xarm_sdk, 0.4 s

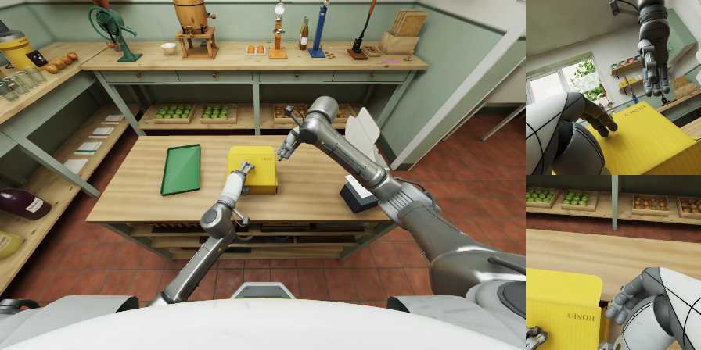R 612 -71 977, -32 50 -81, 88 -17 -45, 31, tips 15 28 134, 24 75 135, 6 76 135, -12 74 131. L 557 54 899, 69 -35 -63, -65 8 -76, 79, tips 11 -3 134, 26 -98 136, 7 -99 135, -11 -43 72. Base. Head 0 52. Camera 130 0 1474, 61 0 -79, 0 -100 0
right.set_servo_cartesian([611.6, -71.1, 977.5, -150.7, -22.6, 66.7])
right.set_gripper_position(255)
right.move_thumb(14.9, 28.3, 133.6)
right.move_index(24.5, 75.1, 135.0)
right.move_middle(6.4, 76.2, 135.0)
right.move_ring(-11.5, 74.5, 131.3)
left.set_servo_cartesian([556.9, 53.9, 899.2, -129.8, -10.2, -108.6])
left.set_gripper_position(649)
left.move_thumb(10.8, -3.4, 134.2)
left.move_index(25.7, -98.1, 135.7)
left.move_middle(7.3, -99.4, 135.4)
left.move_ring(-10.6, -43.2, 71.5)
base.move(0.0, 0.0, 0.0)
head.move(0.1, 52.1)

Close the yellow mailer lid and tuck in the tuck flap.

right.set_servo_cartesian([628.0, -59.7, 986.6, -151.6, -23.0, 74.4])
right.set_gripper_position(172)
right.move_thumb(14.3, 28.5, 133.5)
right.move_index(25.4, 73.5, 135.2)
right.move_middle(7.4, 74.9, 135.2)
right.move_ring(-11.6, 74.3, 131.3)
left.set_servo_cartesian([556.5, 53.1, 898.5, -129.8, -10.2, -108.6])
left.set_gripper_position(597)
left.move_thumb(11.2, -2.9, 134.2)
left.move_index(25.6, -98.0, 135.7)
left.move_middle(7.1, -98.3, 135.2)
left.move_ring(-10.6, -43.2, 71.4)
base.move(0.1, 0.0, 0.0)
head.move(0.0, 51.9)
